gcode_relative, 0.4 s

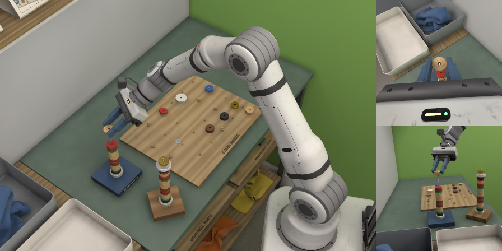R 657 -158 1050, 63 44 -64, 57 -82 1, 30. Base. Camera 242 740 2175, 13 -64 -76, -98 -20 0

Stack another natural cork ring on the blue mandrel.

G91 G1 X-0.8 Y-0.2 Z-7.3 A0.0 B0.0 C0.0 S0.3
